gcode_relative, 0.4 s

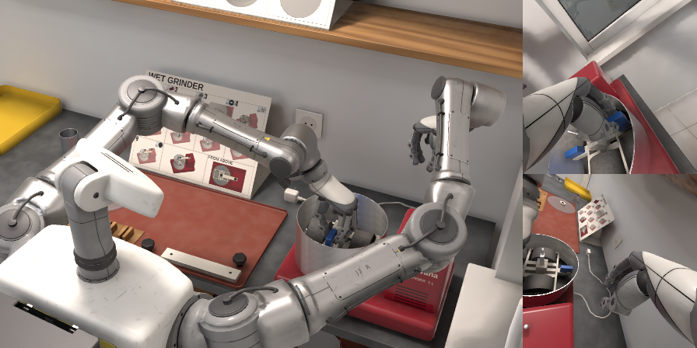R 776 -355 319, 0 0 -100, 53 85 0, 20, tips 16 33 134, 26 69 135, 7 69 135, -11 43 72. L 573 -221 197, -4 0 -100, -8 100 1, 9, tips 16 -35 134, 26 -59 136, 7 -60 135, -11 -47 60. Base. Camera -511 -596 1197, 72 37 -59, 46 -89 1

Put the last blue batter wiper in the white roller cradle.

T2 G91 G1 X-0.2 Y-0.3 Z-6.1 A0.0 B0.0 C0.0 S0.0
